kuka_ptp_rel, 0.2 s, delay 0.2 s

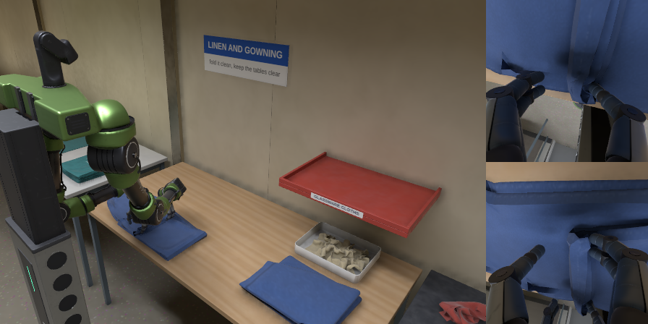R joints -34 24 59 53 -59 104, 513 196 46, -1 25 -97, 2 -97 -25, 67, tips 0 -43 146, 12 41 147, -12 41 146. L joints -3 -17 113 25 -94 96, 352 196 46, -1 25 -97, 1 -97 -25, 66, tips 0 42 145, 12 -42 147, -12 -41 147. Torso joints 690. Base. Camera -404 -1189 1107, 67 61 -43, 67 -74 1

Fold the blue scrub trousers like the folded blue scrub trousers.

R: PTP_REL {A1 -0.92, A2 1.21, A3 -1.85, A4 0.47, A5 1.24, A6 -0.15}
R: GRIP(66.8)
L: PTP_REL {A1 2.09, A2 -0.02, A3 0.16, A4 -0.37, A5 -0.98, A6 -1.85}
L: GRIP(66.8)
